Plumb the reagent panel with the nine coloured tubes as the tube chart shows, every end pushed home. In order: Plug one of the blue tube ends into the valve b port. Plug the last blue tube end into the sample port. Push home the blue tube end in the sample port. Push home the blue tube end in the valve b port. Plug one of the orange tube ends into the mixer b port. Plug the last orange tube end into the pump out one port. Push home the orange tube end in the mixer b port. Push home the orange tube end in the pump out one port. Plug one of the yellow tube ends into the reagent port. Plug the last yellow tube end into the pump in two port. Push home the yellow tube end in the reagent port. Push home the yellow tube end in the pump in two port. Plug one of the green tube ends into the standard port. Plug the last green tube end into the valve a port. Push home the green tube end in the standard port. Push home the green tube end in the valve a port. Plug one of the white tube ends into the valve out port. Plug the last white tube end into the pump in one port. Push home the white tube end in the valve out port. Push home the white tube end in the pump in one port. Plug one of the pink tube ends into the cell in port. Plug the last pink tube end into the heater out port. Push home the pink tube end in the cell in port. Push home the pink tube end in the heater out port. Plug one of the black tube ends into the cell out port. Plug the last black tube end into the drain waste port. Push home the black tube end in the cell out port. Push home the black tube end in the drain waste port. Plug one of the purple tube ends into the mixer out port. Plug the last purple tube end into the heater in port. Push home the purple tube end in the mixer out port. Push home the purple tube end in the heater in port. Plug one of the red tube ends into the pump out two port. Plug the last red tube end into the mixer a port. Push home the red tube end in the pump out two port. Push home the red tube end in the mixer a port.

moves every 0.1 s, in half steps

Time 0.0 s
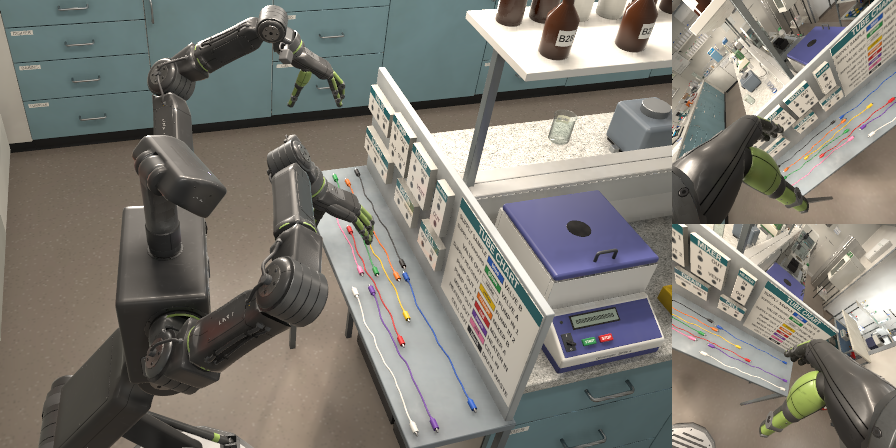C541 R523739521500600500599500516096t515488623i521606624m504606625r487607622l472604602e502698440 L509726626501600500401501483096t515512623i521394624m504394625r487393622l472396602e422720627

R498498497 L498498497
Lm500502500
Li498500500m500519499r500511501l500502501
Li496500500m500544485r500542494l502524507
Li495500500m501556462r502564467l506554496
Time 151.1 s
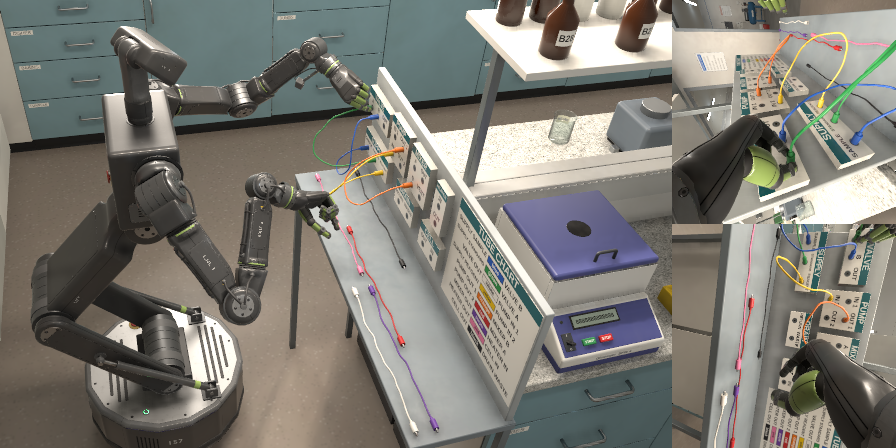C541 R524804596565559453559500581011t515528625i516565625m506544574r490540566l478539560e469820543 L548775704577561520476499597005t518468625i517441626m506455563r490457556l478459551e452791727

L479504495506496474500t497506500i498493499m500502507r501503504l500502505
L473506492509496467500t498502499i499496499m500501505r500501505l500501504
L470508492511496463500t498499500m500501507r500501503l500501503
L473508492511496463500i500501500m500499504r500499504l501501504
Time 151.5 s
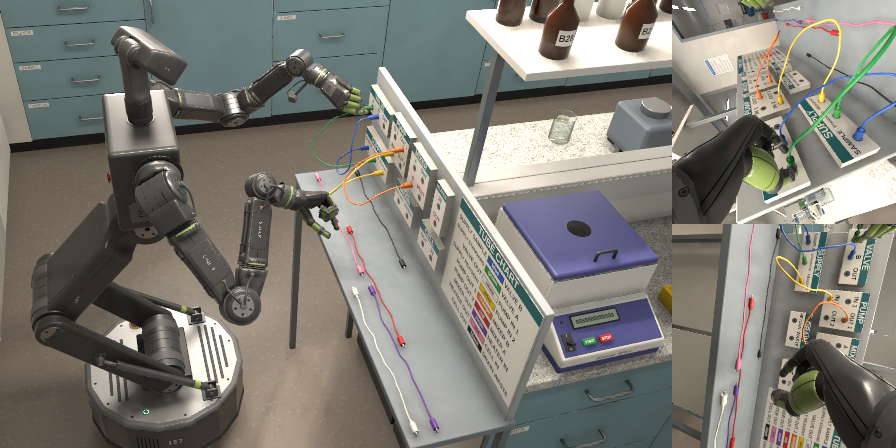C541 R523803596565559453558500581011t515528625i516565625m506544574r490540566l478539560e469820543 L544776703588541526472499596011t516472624i515435625m506456569r490459560l478460555e444803729

L478506493509496467500l501501504
L487504495504498481500m500500502r500499503l501500504
Lm500500502r500500502
hold
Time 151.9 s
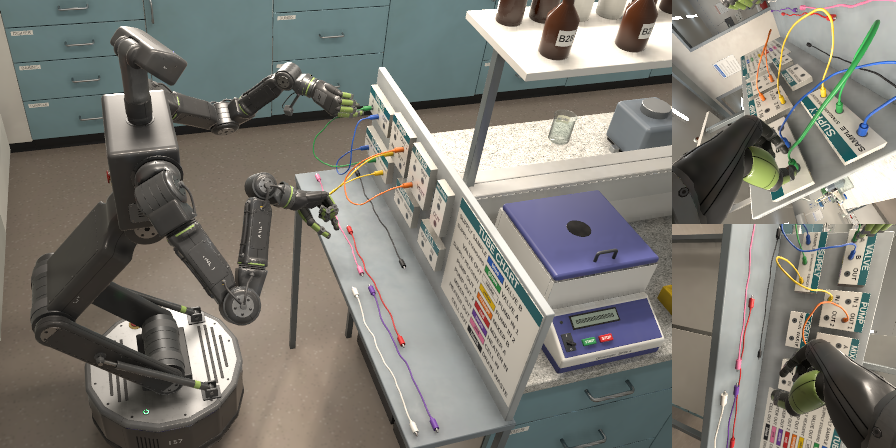C541 R523804596565559453558500581011t515528625i516565625m506544574r490540566l478539560e469820543 L541777702592526529470500595010t515471625i515436625m506456573r490458564l479461559e438811729

L498498501m500500502r500501501
Lt500494500i500505500r500501502
L502498503
L508500504502500499500t500494500i501505500r500501501
Lt500498499i500502499
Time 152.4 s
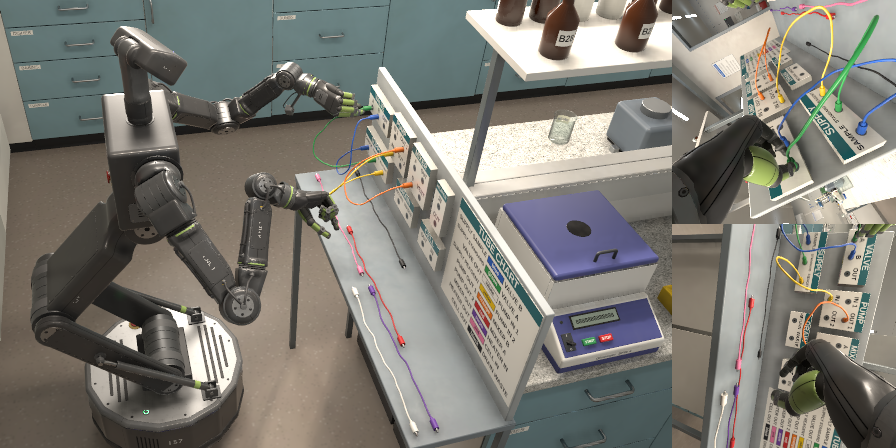C541 R523804596565559453558500581011t515528625i516565625m506544574r490540566l478539560e469820543 L542777703592526529470499595002t515465625i516440625m506456574r490459566l479461560e438810729

L500498500t500494498i501506498m500500499r500500499l500500499
Lt500498499i500502499m500501500r499500500l500501500
L498498501t500494499i501505499m500500499r500500499l500500499
L504496502t500491498i501507498m500500497r500500497l500500497
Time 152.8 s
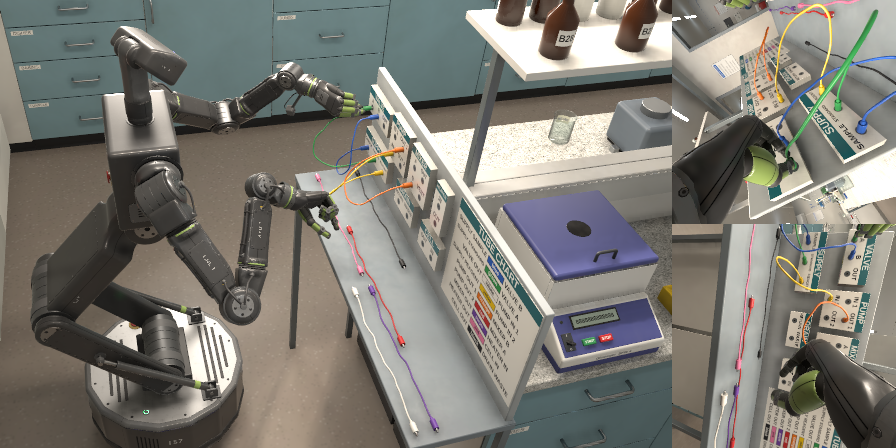C541 R523804596565559453558500581011t515528625i516565625m506544574r490540566l478539560e469820543 L542777703592525529470499595000t515462624i516444624m506456574r490460566l479461559e438810729

L507494503t501490497i502509497m500500497l501500497
L511496505i501508497m500500497r500500497l501499497e510500490
L515500507m500500497r500500497l501499498e509500489
L515502507500498500500m500500497l501499498e505498494
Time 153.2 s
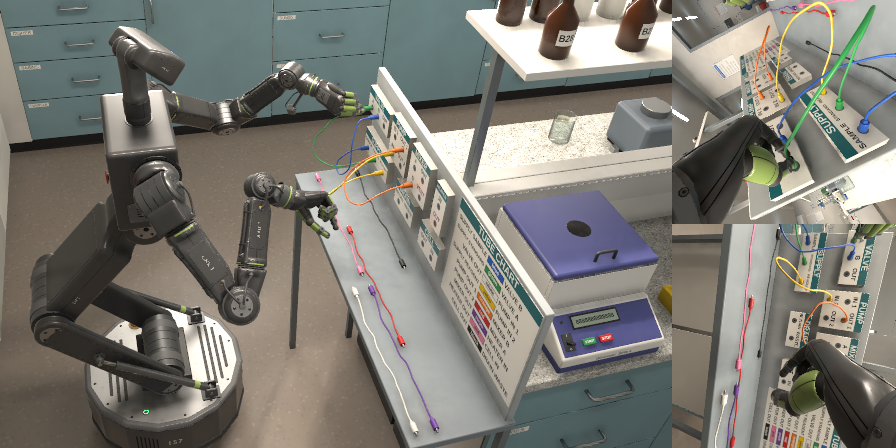C541 R523803596565559453558500581011t515528625i516565625m506544574r490540566l478539560e469820543 L543776703592526529471499596000t516460623i516444624m506456570r490460561l479460555e439810728

Lm500500497r500500497l500500498
Lm500500497r500500497l500500498
hold
Lm500500497r500499497l500499498
hold
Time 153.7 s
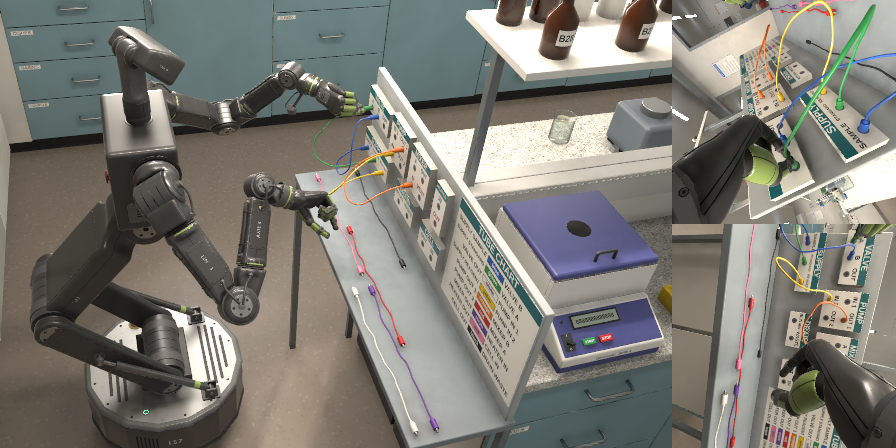C541 R523803596565559453558500581011t515528625i516565625m506544574r490540566l478539560e469820543 L543777703592526529470499595000t516460623i516444624m507456566r490459558l479459552e440810728

L512504511m500500497
L513504513
L517506515m500499498r499499499l500499499
L523506516
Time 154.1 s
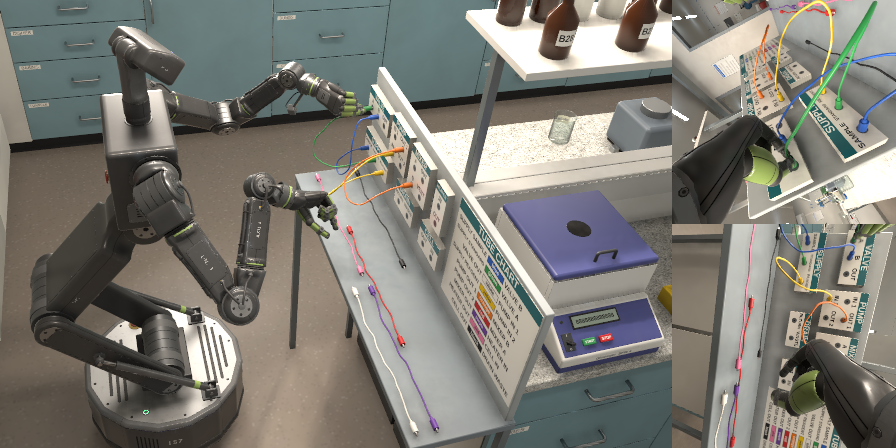C541 R523803596565559453558500581011t515528625i516565625m506544574r490540566l478539560e469820543 L543777703592526529470499596000t517460623i516444624m507455563r490459556l478458551e439810728

L526506516
L526504516r500498499
L526506516t498495499i501508498
L526506516t498497500i501505499m500501501r500499501l500501501
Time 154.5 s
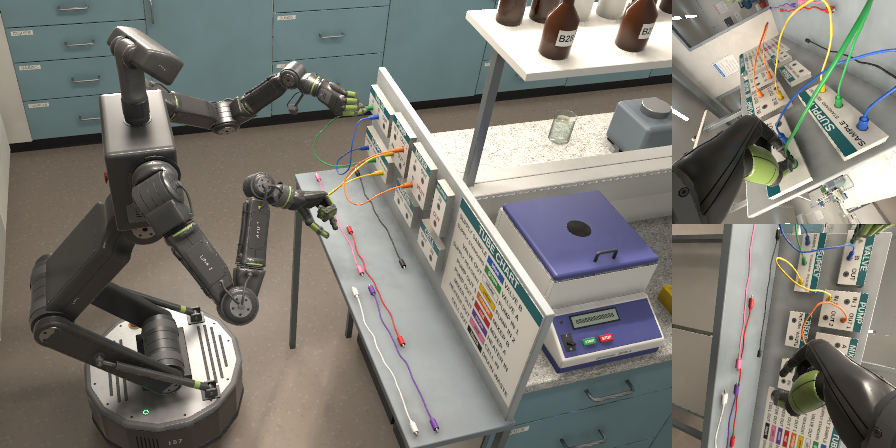C541 R523803596565559453559500581011t515528625i516565625m506544574r490540566l478539560e469820543 L544777704592526529471499596000t517460623i516444624m507455563r490457556l478458551e440809728

Lm500501502r500501502l501501502
hold
Lm500500503r500501502l501501502
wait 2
L516504509r500500501
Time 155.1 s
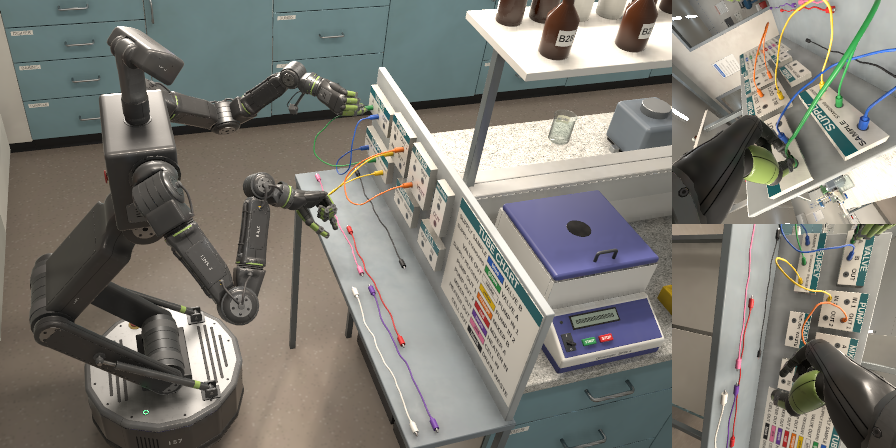C541 R523803596566559453558500581011t515528625i516565625m506544574r490540566l478539560e469820543 L544777704592526529471499596000t517460624i517444624m507456566r490458559l479460554e440809728

L509502506500500500500t498499499i500502499m500500502r500500502l500500501
L505500504t498505500i499497500m500502504r500502503l500500503
L500498500t498510501i499492501m500500503r500502504l500501503
L492494498t498511501i499491501r500502504
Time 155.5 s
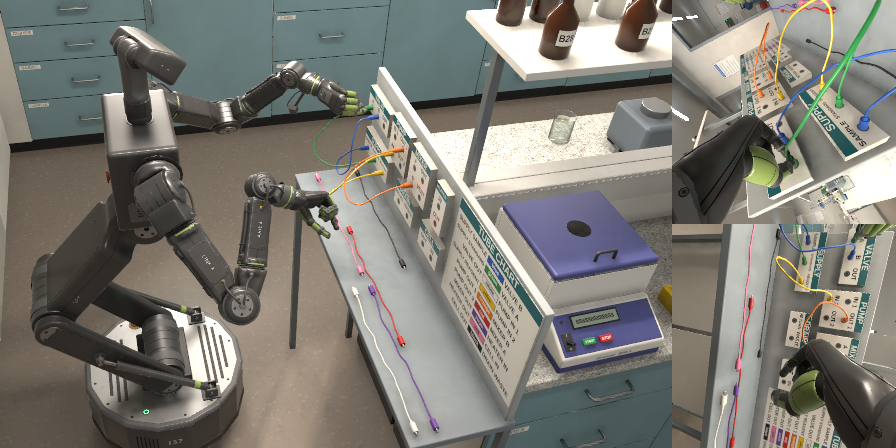C541 R524803596565559453559500581011t515528625i516565625m506544574r490540566l478539560e469820543 L544776704592526528471499596000t517464624i516442624m507457570r490460562l478460556e440809729

L478490496t498510501i499491501m500500502l500500502
L453478491t499504500i499497500m499500502r500500502l500500502
L432468489500498500500
L418466486497494507500t500499500i500501500m500500502r500499501
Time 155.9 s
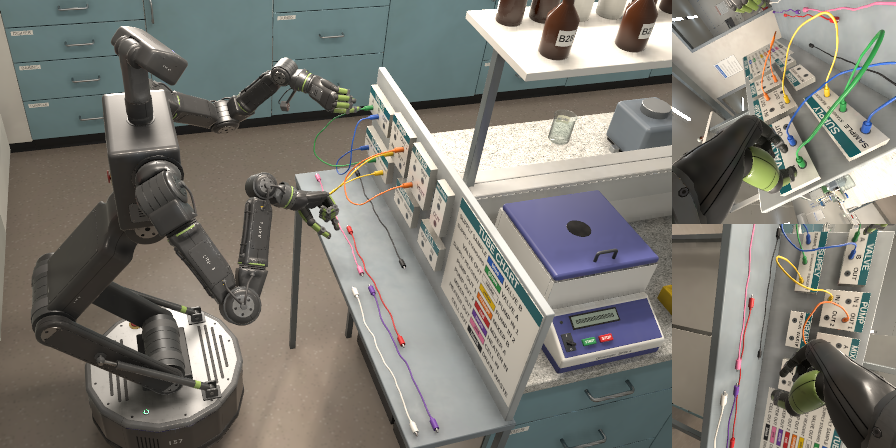C541 R524804596565559453558500581011t515528625i516565625m506544574r490540566l478539560e469820543 L536773702592526529470499595012t515472624i515434625m506456572r490460565l478461558e437810731

L407468481495488513500m500500502r500499501l501500501e495494511
L398474475494482519500m500500502e506488505
L394484473491476523500e516480501
L404504476489466522500m500500501
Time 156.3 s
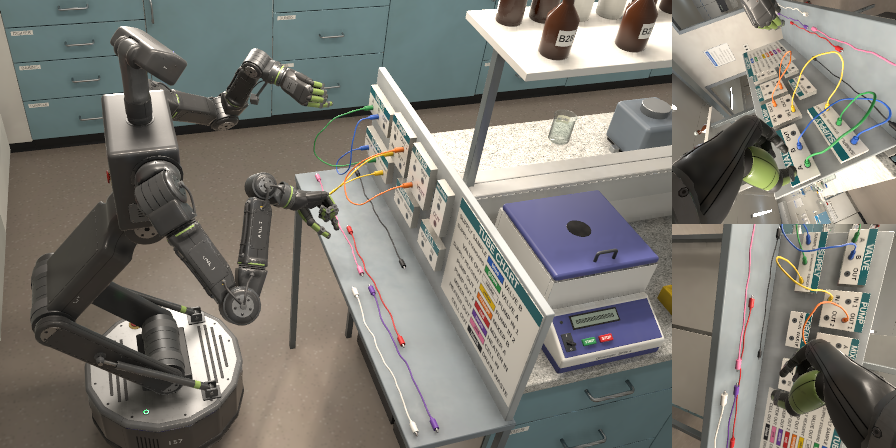C541 R523804596565559453559500581011t515528625i516565625m506544574r490540566l478539560e469820543 L515768698584538538459500591011t515472624i515434625m506456574r490460566l479461559e437807733

L418528483489460520500
L441560492490452517500
L457588498487444513500
L465602502488438511500
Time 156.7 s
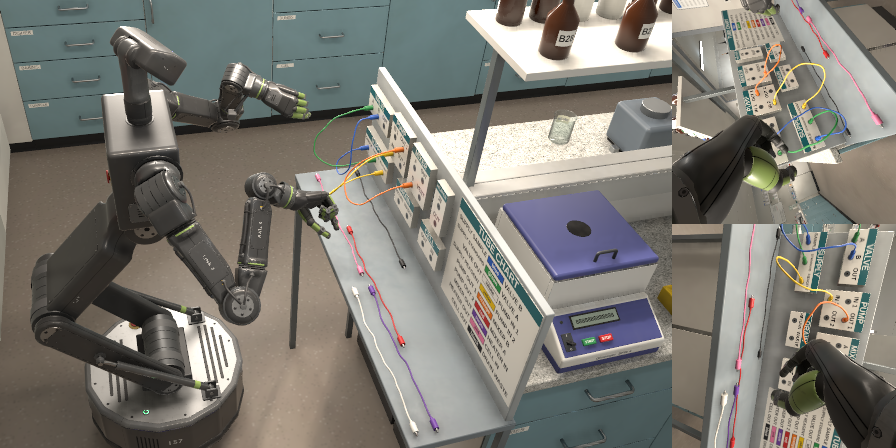C541 R523804596565559453559500581011t515528625i516565625m506544574r490540566l478539560e469820543 L500781696562552560430501571011t515472624i515435625m506457574r490460566l479461559e438811729

L470602506490438510500
L475592505490446507500
L479572505493458505500
L487540502497476502500
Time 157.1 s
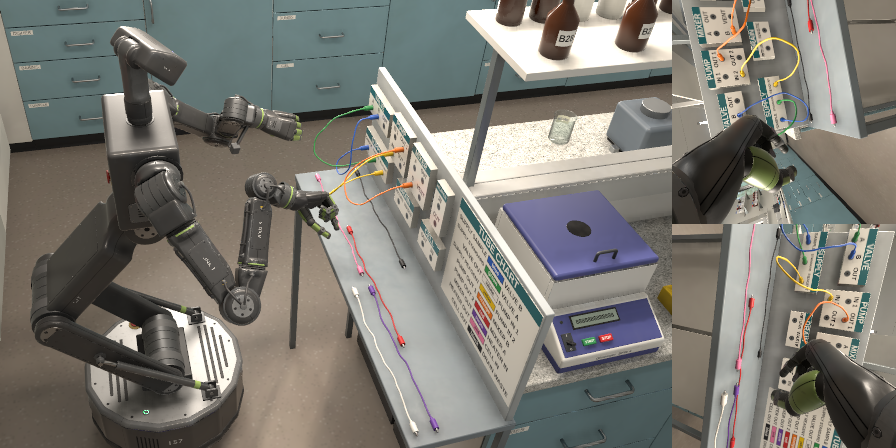C541 R524804596565559453559500581011t515528625i516565625m506544574r490540566l478539560e469820543 L494801698532559574408501539011t515472624i515435625m506457574r490460566l479461559e434820723

L494512502
L498500501501498502500
hold
L498498501500500500500
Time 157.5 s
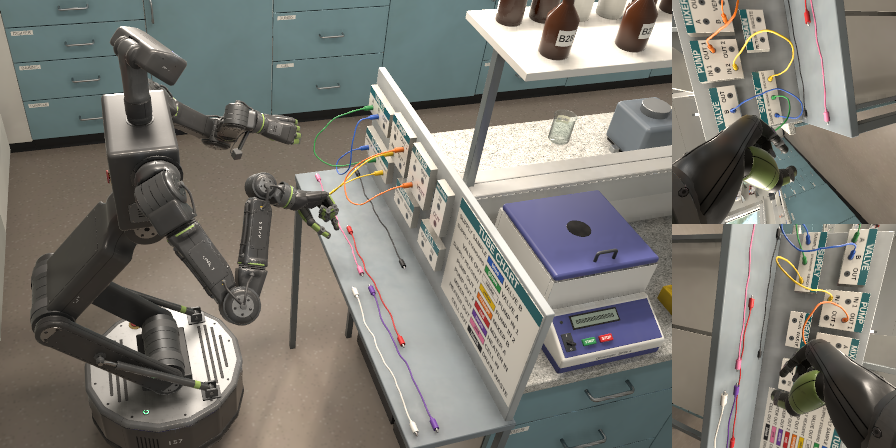C541 R523804596565559453558500581011t515528625i516565625m506544574r490540566l478539560e469820543 L493803698528559576406500535011t515472624i515435625m506457574r490460566l479461559e435820722

hold
B500496500
B500490500
B500483500
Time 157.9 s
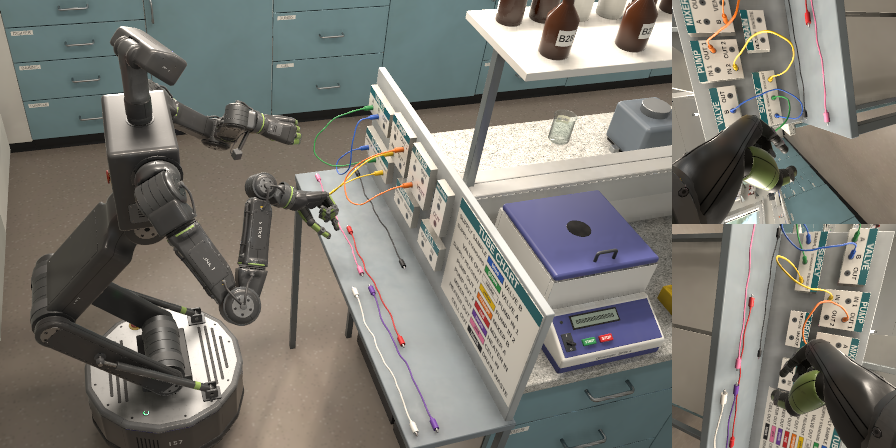C541 R524803595565559452558501581011t515528625i516565625m506544574r490540566l478539560e470820541 L493803697528560575406500535011t515472624i515435625m506457574r490460566l479461559e435820721

L500496493 B500476500
B500469500
B500463500
B500457500
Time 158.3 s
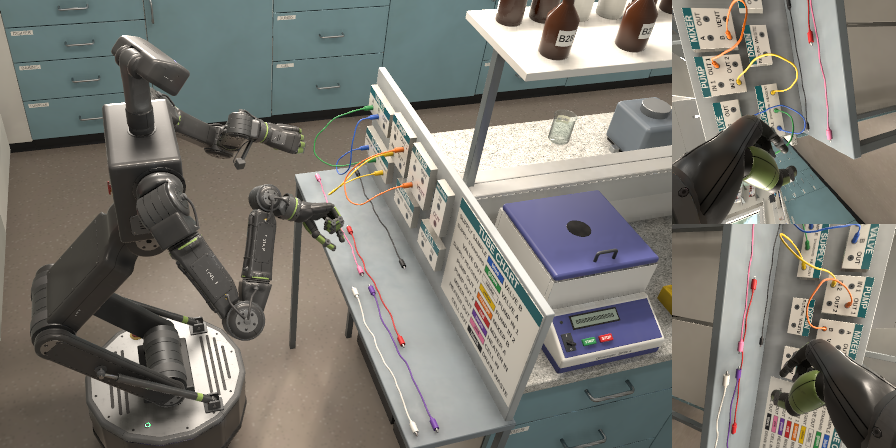C541 R528803582565559453559500581011t515528625i516565625m506544574r490540566l478539560e473820529 L497803684528559575406500535011t515472624i515435625m506457574r490460566l479461559e439820708

B500452500
B500448500
B500444500
B500440501
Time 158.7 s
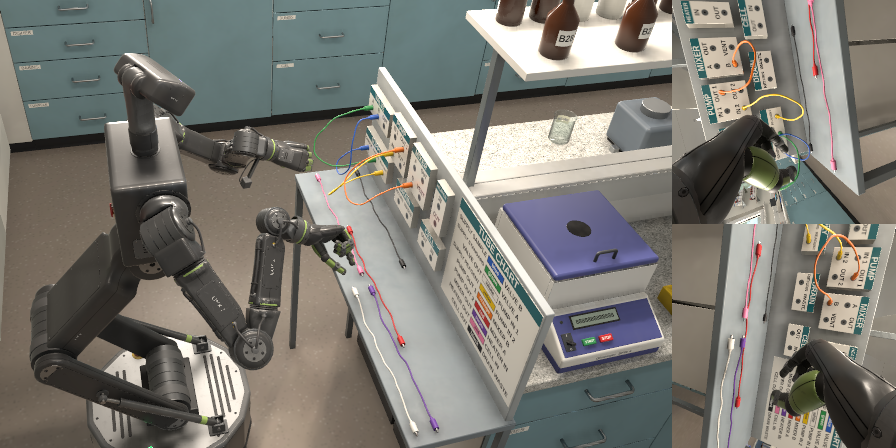C541 R534804561565559453559500581011t515528625i516565625m506544574r490540566l478539560e480820508 L503803663528559575406500535011t515472624i515435625m506457574r490460566l479461559e445820687

B500437501
B500435500
B500434499
B500433500
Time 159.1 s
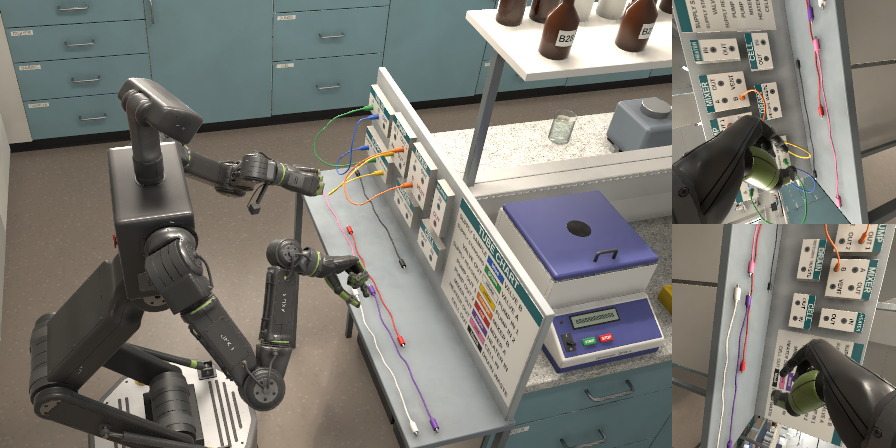C541 R542803534565559453558500581011t515528625i516565625m506544574r490540566l478539560e488820481 L511803636528559575406500535011t515472624i515435625m506457574r490460566l479461559e453820660

B500434500
B500436500
B500438500
B500440500
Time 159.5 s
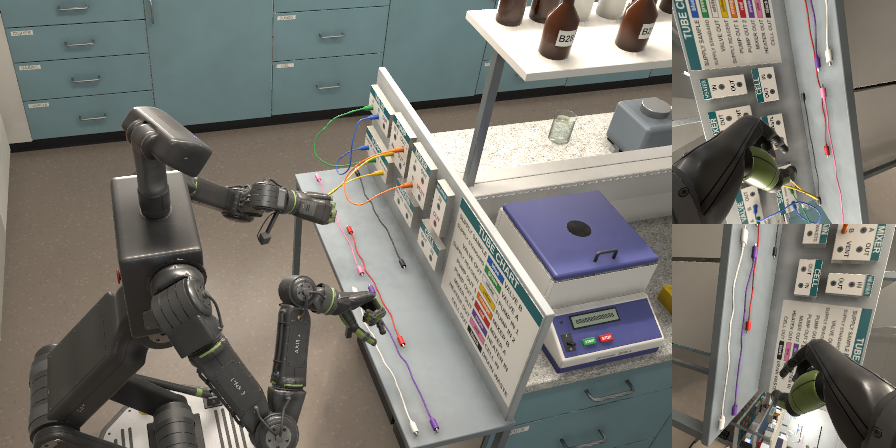C541 R550804507565559453558500581011t515528625i516565625m506544574r490540566l478539560e496820454 L520803609528559576406500535011t515472624i515435625m506457574r490460566l479461559e461820634

B500443500
B500447501
B500452501
B500457500
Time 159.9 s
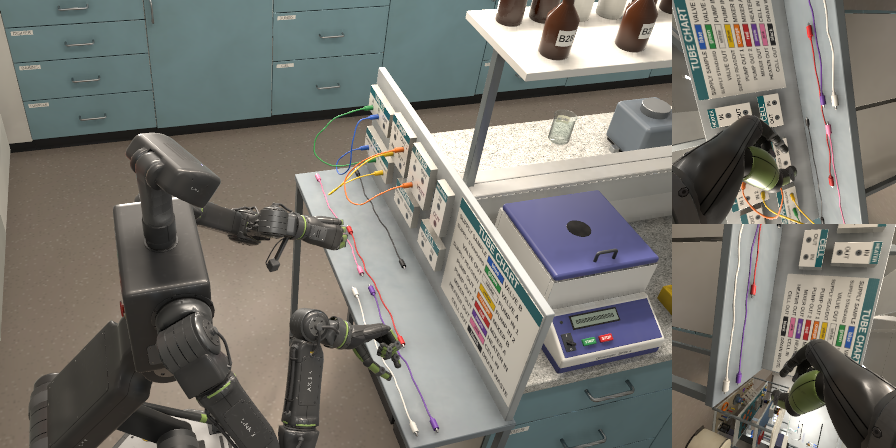C541 R557804485565559453558500581011t515528625i516565625m506544574r490540566l478539560e503820432 L526803587528559576406500535011t515472624i515435625m506457574r490460566l479461559e467820611

B500464500
B500470500
B500476500
B500483500
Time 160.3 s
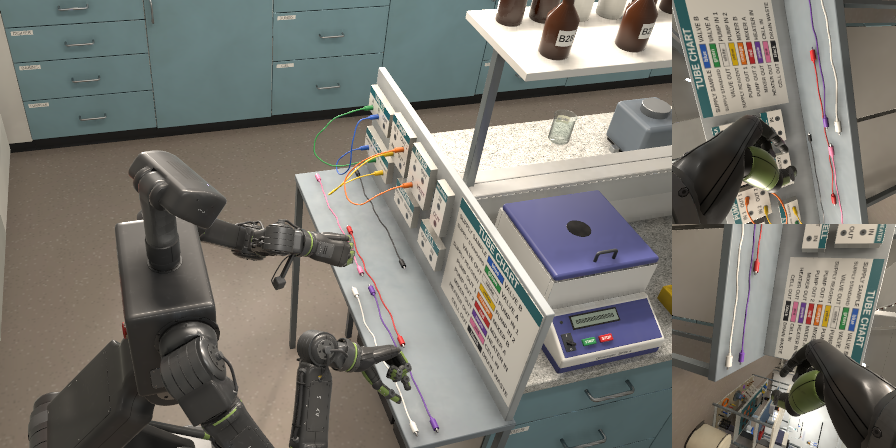C541 R561804472565559453558500581011t515528625i516565625m506544574r490540566l478539560e507820419 L530803574528559576406500535011t515472624i515435625m506457574r490460566l479461559e471820599

B500490500
hold
hold
R507510507500514500500 L509510503499486498500e498542436 B500500500
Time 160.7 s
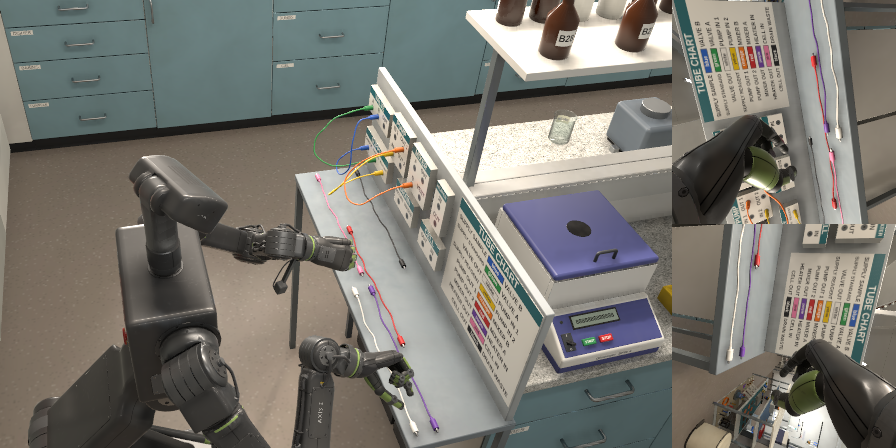C541 R562804470565559453558500581011t515528625i516565625m506544574r490540566l478539560e508820417 L531803572528559576406500535011t515472624i515435625m506457574r490460566l479461559e472820596

R517524510502530499500 L521524505499470498500e500552415
R527536511502544499500 L529538504500458500500e509532431
R530540516502550499500 L534542508501450497500e515514444
R531544520499554498500 L537546511501446497500e516510438
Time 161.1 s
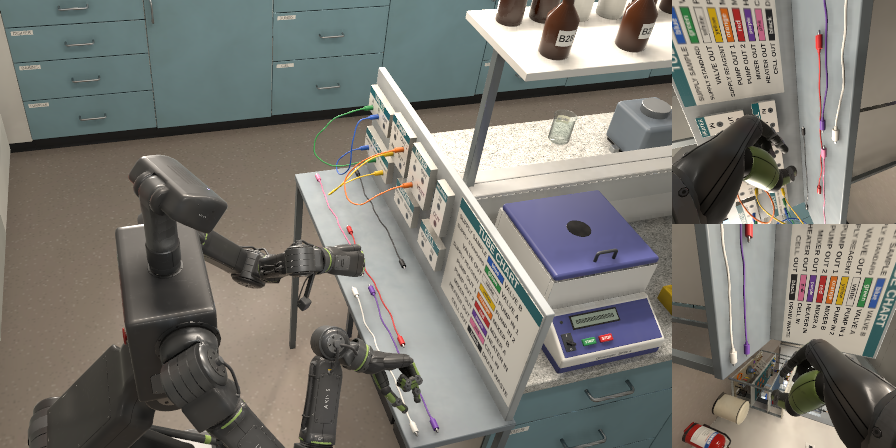C541 R567811471549560437579499561011t515528625i516565625m506544574r490540566l478539560e511824428 L536810573505560580400501506011t515472624i515435625m506457574r490460566l479461559e474828580

R530542518501552497500 L535544512501448497500e517506440
R526534516501546497500e505514571 L528538510501456497500e518500449
R521528512501536497500e496518566 L523528509501464497500e517496461
R509514506500520500500e494512541 L512514507499480498500
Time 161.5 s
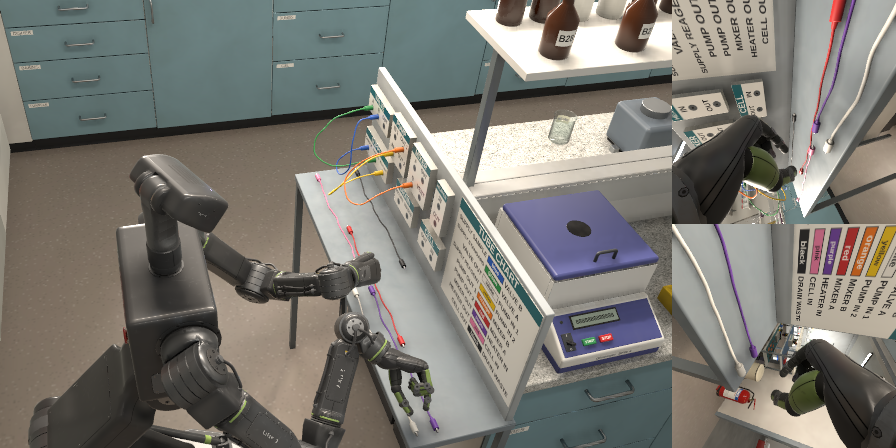C541 R572819474526559424595498530011t515528625i516565625m506544574r490540566l478539560e512827444 L542819575479559578404502472011t515472624i515435625m506457574r490460566l479461559e477828569

R499502503500506500500 L501504502499494498500
hold
R497498499
R500502500 L498502501
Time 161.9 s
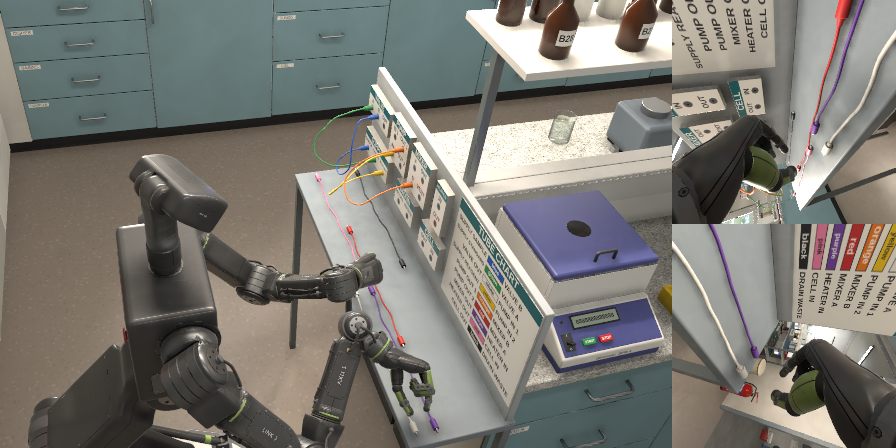C541 R572820474523559423596498527011t515528625i516565625m506544574r490540566l478539560e512827446 L542820575477560577405502470011t515472624i515435625m506457574r490460566l479461559e478828569

R498520501e483514504 L499520498
R497540502e466530511 L498542497
R497554502498502501500e453538520 L495554496498500501500
R497556502e458532517 L495558496
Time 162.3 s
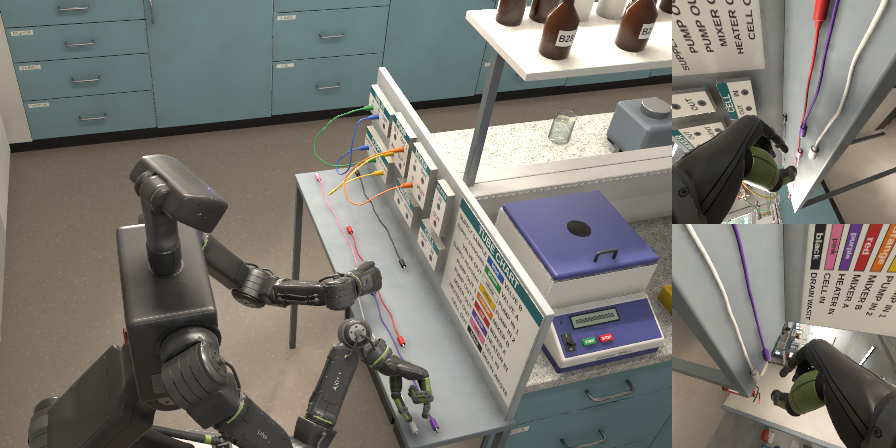C541 R572828474523559423596498527011t515528625i516565625m506544574r490540566l478539560e505833448 L542828575477560577405501470011t515472624i515435625m506457574r490460566l479461559e474831568

R497546502500502500500e472520505 L498548497
R498532501e483510497 L497534499
R498522501 L498520501
R498514501 L498512501
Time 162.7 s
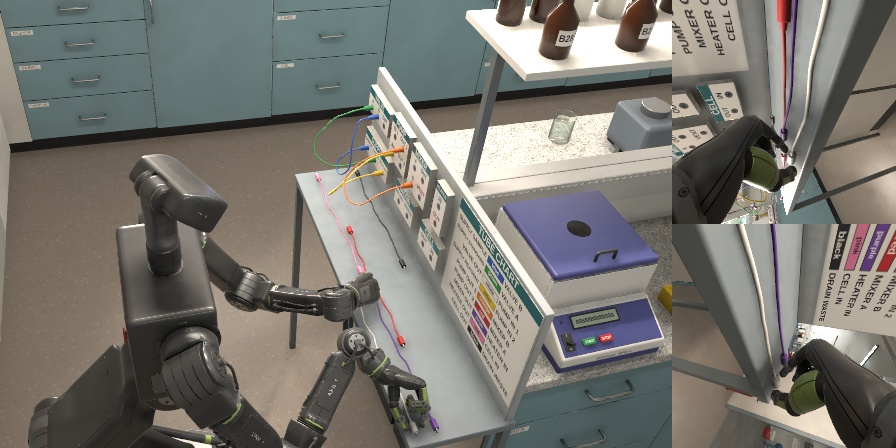C541 R572836475522559422596499526011t515528625i516565625m506544574r490540566l478539560e501836448 L542836574477560577405501470011t515472624i515435625m506457574r490460566l479461559e471834568

L498506501
hold
hold
hold
R499498498t500506500i500496500 Lt500495500i500505500
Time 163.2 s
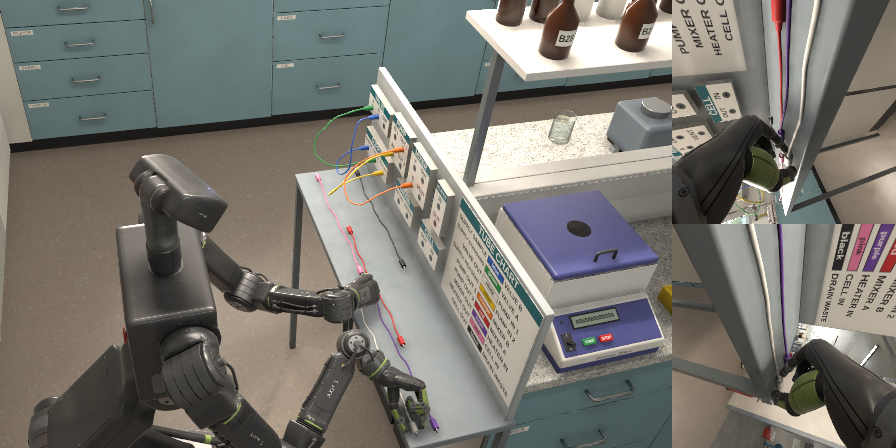C541 R572837475522559422596499526011t515528625i516565625m506544574r490540566l478539560e500836448 L542837574477560576405501470011t515472624i515435625m506457574r490460566l479461559e470834568

hold
R499498498t500506500i500496500 Lt500495500i500505500
Rt500506500i500495500 Lt500495500i500505500
Rt500505500i500495500 Lt500495500i500505500
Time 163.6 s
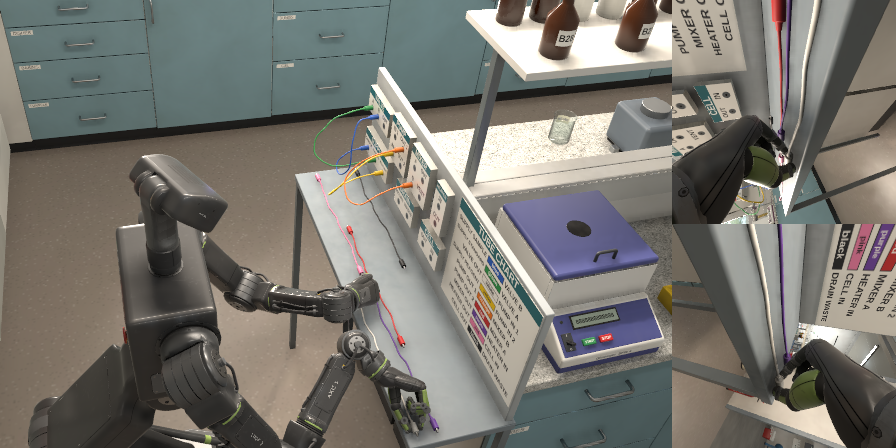C541 R572837474522559422596499526003t515535625i515561626m506544574r490540566l478539560e500836447 L542837574477560576405501470003t515466625i515440626m506457574r490460566l479461559e470834568

Rt500501500i500499500 Lt500499499i500502499
Rt501506498i501495498m500500499r500500499l501500499 Lt501495498i501506498m500500499r500500499
Rt501511496i502490496m500500497r500500497l501500497 Lt502490496i502510496m500500497r500500497l500500497
Rt501514495i502487496 Lt502487496i502512496
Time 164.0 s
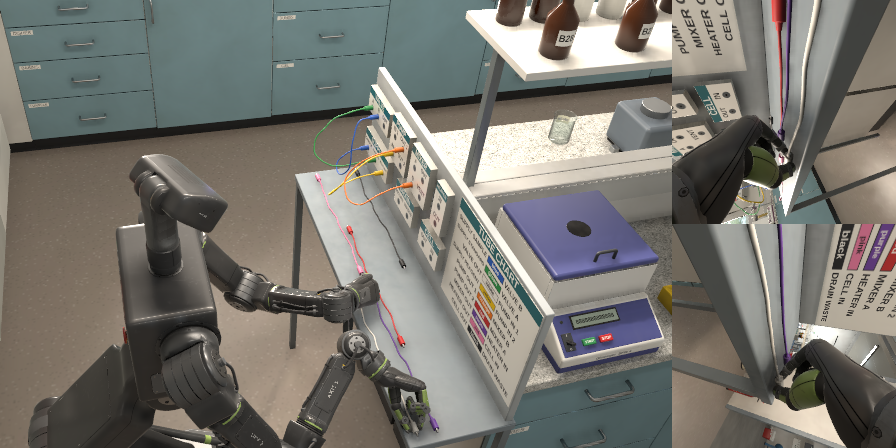C541 R572837474522559422596499526001t515536625i516560625m506544573r490540564l479539558e500836447 L542837574477560576405501470002t515465624i516441625m506456572r490460564l479460558e470834568

Ri502488496m500500497r500500497 Lm500500497r500500497
Ri502487496m500500497r500500497l500500498 Li502512496m500500497r500500497l501499498
R498496501m500500497l500500498 L497496499t501488496m500500497l501499498
R498490501500498500500m500500497r499500497l501501498 L495484496500506500500m500500497r500500497l501499498
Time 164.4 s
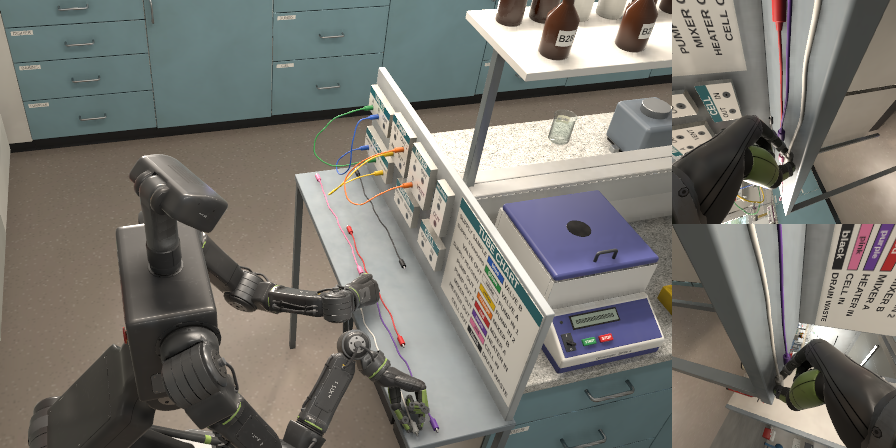C541 R572837474522559422596499527001t515536624i516560625m506544569r491540561l479539555e500836448 L542837574477560577404501470001t515465624i516442625m506456569r490460561l479460555e470834568

R494482502500494500500m500500497r499500497l501501498 L491468494500514500500m500500497r500500497l500500498
R486468500500484500500 L483452490500528500500
R480460499500474500500t502513496m500500497r500501497l500500498 L478444486500538500500m500500497r500499497l500500498
R480458499500470500500 L482462491500528500500
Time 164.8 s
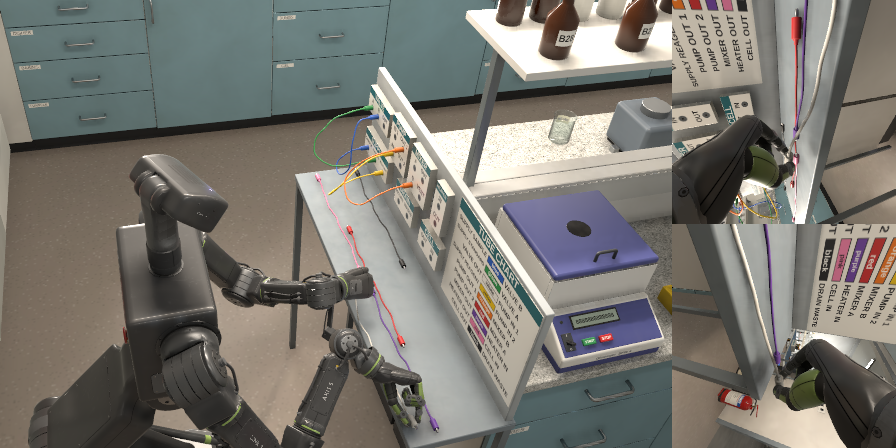C541 R570830475533559426592499540001t515536624i516560625m506544566r490541558l479540553e500836444 L539827572494560580400501491001t515465624i516442625m507456566r491459558l479460553e468834572

R483462500500472500500m500500497l500500498 L492486498m500500497l500499498
R490476500500484500500
Lm500499498r499499499
Rm500501498r500501499l500501499 L500498500
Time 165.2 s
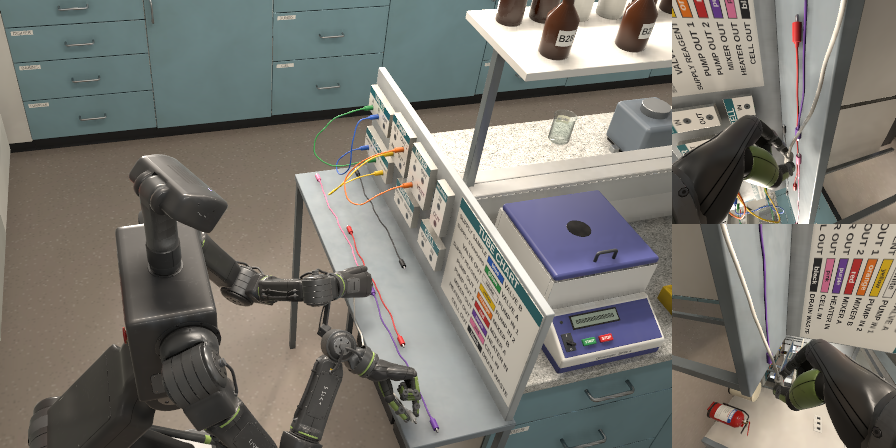C541 R569826475540559430587499549001t515536624i516560625m506544564r490541557l479540551e500835440 L539826572495560580400501493002t515465624i516442625m507455563r490458556l478459551e468834573

hold
R496492501500498500500 L496494498
R489472502498494501500 L493472493500506500500
R483446507498488501500 L488444486501512502500
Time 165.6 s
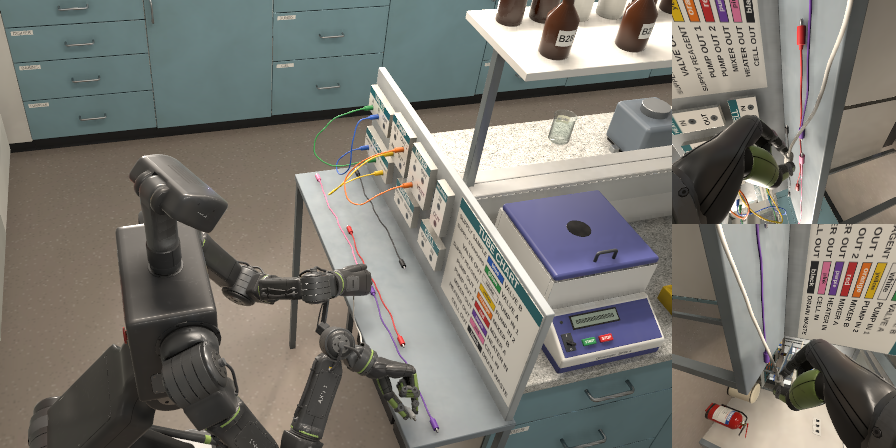C541 R567823475542559431586500551001t515536624i516560625m506545562r490542556l478541551e501835440 L539823571497560580400501496002t515465624i516442625m507455563r490458556l478459551e468834573

R475426517498480501500 L484424484499520503500
R470416528498474501500 L484418484499526503500
R467424547498468501500 L485426493501532502500
R468436566498462501500 L487436502500538500500
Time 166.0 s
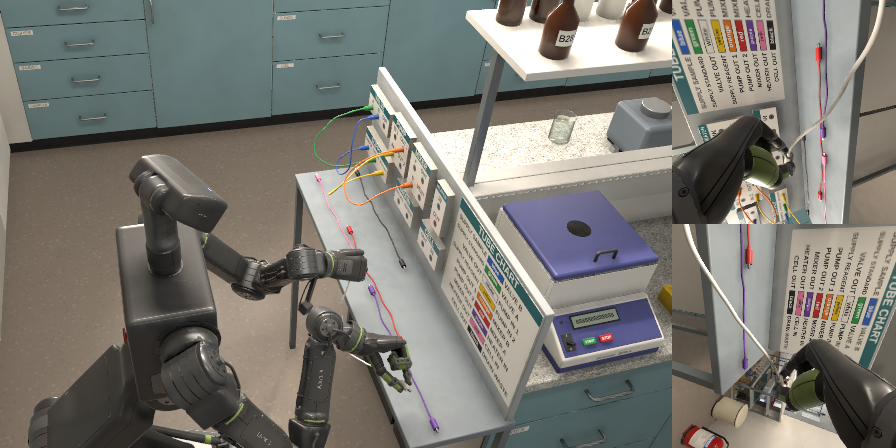C541 R562807483555559441573501568001t515536624i516560625m506545562r490542556l478541551e508830445 L537807568513560579401499517002t515465624i516442625m507455563r490458556l478459551e474830574

R468446580498456501500 L488446511500544500500
R467450586501452502500e529474543 L489452515500546500500e496488544
R468452588501452502500e539464529 L491454518500546500500e496478561
R468454585500454500500e545454520 L491456516498546501500e496474561
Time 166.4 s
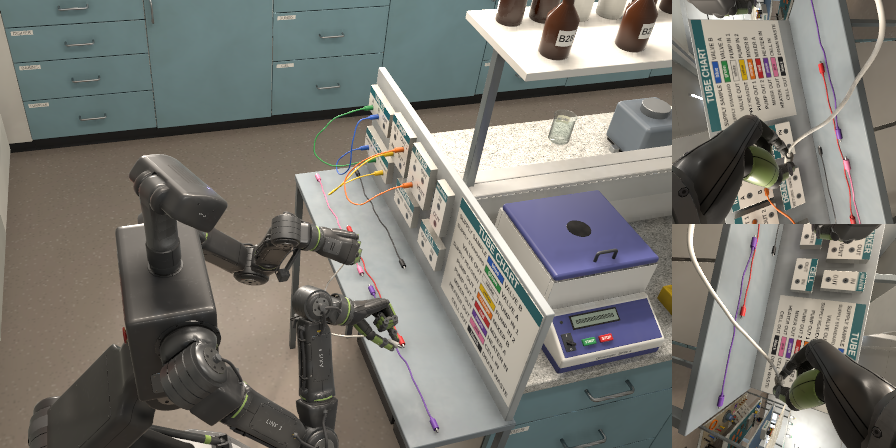C541 R556797503571559463545502589001t515536624i516560625m506545562r490542556l478541551e515824454 L536796572539560570413499549002t515465624i516442625m507455563r490458556l478459551e474827583

R473460574500460500500e544452508 L492462513498540501500
R479470558501468502500e538454498 L494468509500532500500
R488482532501482502500e524472496 L498480504500518500500
R496494508503494501500 L497492499
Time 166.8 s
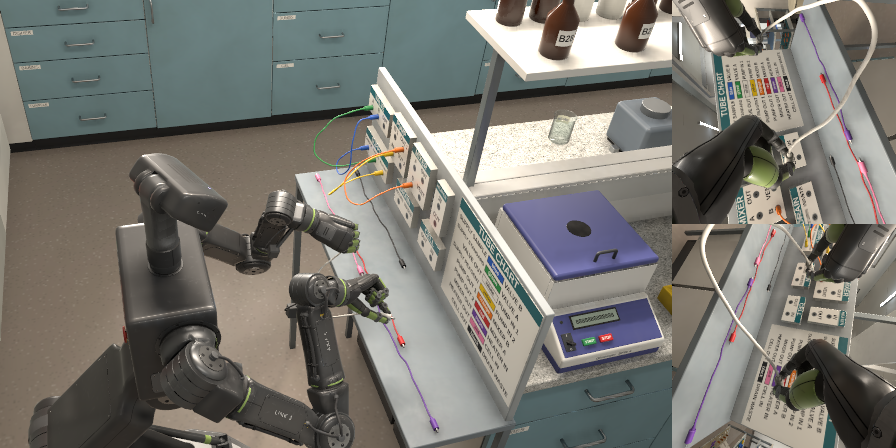C541 R553791514577560477527502596001t515536624i516560625m506545562r490542556l478541551e523815455 L536791573551561561424499565002t515465624i516442625m507455563r490458556l478459551e473823590

R499498498
hold
R499498498500500500500
hold
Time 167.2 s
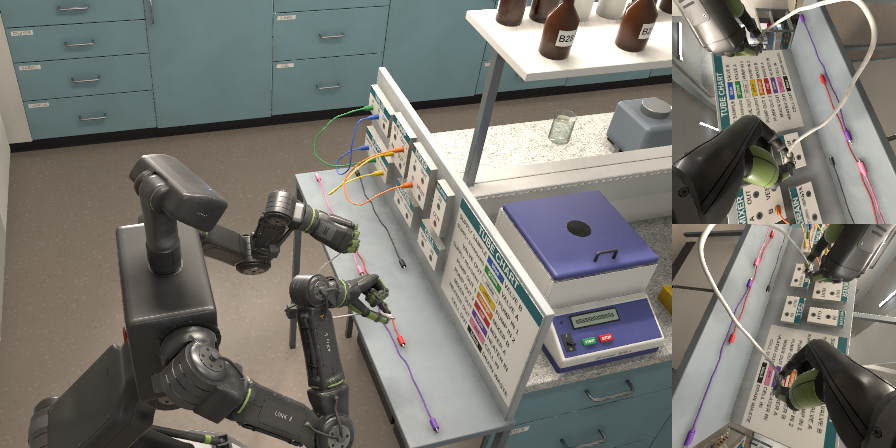C541 R553792514577560478527502596001t515536624i516560625m506545562r490542556l478541551e523815455 L535791573551561561424499565002t515465624i516442625m507455563r490458556l478459551e473824590

L499500498
R501500497 L501500497
hold
hold
Lt502488497r500499499
